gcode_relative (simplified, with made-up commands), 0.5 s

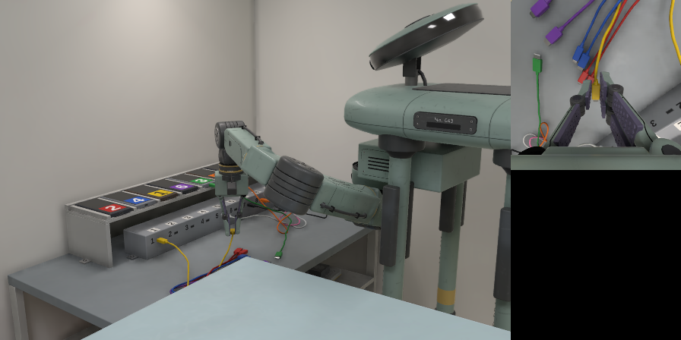R 546 189 81, 1 0 -100, 69 72 1, 12. Base. Camera -461 1153 570, 67 -70 -23, -73 -69 -2

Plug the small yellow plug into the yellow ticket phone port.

G91 G1 X49.7 Y-24.6 Z36.4 A-0.6 B-0.4 C19.5 S0.0
